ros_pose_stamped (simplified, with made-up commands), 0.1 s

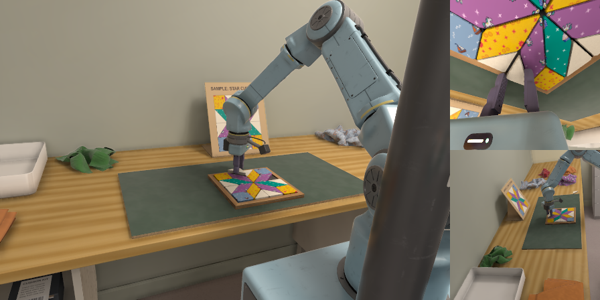R 598 32 42, 0 0 -100, -70 71 0, 30. Base. Camera -214 424 405, 87 -37 -32, -38 -92 4
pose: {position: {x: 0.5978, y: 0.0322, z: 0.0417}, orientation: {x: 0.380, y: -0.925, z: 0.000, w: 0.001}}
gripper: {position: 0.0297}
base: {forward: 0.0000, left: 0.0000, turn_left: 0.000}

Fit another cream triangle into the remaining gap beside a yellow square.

pose: {position: {x: 0.5978, y: 0.0322, z: 0.0375}, orientation: {x: 0.378, y: -0.926, z: -0.001, w: 0.001}}
gripper: {position: 0.0285}
base: {forward: 0.0000, left: 0.0001, turn_left: 0.000}
